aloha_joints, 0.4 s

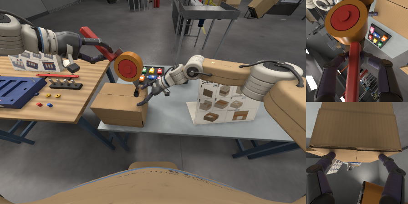R joints 84 13 -96 74 -35 13 -19, 469 67 212, 8 75 -65, -99 10 0, 104, tips 0 -60 146, 0 61 146. L joints 106 61 -82 120 -47 0 79, 480 177 439, 59 -63 -50, 7 67 -74, 15, tips 0 13 144, 0 -18 147. Torso joints 535. Base. Head 0 52. Camera 93 1 637, 61 0 -79, 0 -100 0
[1.856, 1.066, -1.432, 2.091, -0.823, -0.001, 1.379, 0.12, 0.000, 0.013, 0.144, 0.000, -0.018, 0.147, 1.460, 0.223, -1.673, 1.296, -0.608, 0.235, -0.330, 0.83, 0.000, -0.060, 0.146, 0.000, 0.061, 0.146, 0.535, 0.000, 0.000, 0.000, -0.001, 0.908]

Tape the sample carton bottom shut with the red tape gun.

[1.852, 1.070, -1.430, 2.083, -0.816, 0.007, 1.375, 0.00, 0.000, -0.012, 0.130, 0.000, 0.027, 0.116, 1.452, 0.215, -1.683, 1.290, -0.612, 0.224, -0.332, 0.80, 0.000, -0.059, 0.146, 0.000, 0.058, 0.147, 0.534, 0.000, 0.000, 0.000, -0.004, 0.909]
